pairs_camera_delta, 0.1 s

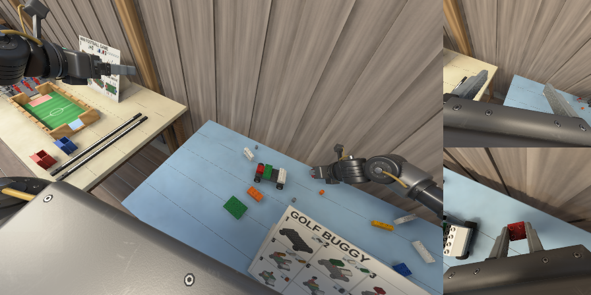R 401 105 756, -4 16 99, 100 -6 5, 30. L -283 -212 465, 38 -31 87, 90 31 -29, 110. Base. Camera 718, 0 -63 -78

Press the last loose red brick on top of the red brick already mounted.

R: position x=-50 y=-2 z=-32 rotation rx=+0.0 ry=+3.5 rz=+4.3 grip=-30 | L: position x=-1 y=+0 z=+0 | base forward=+0 left=+0 turn_left=+0.0
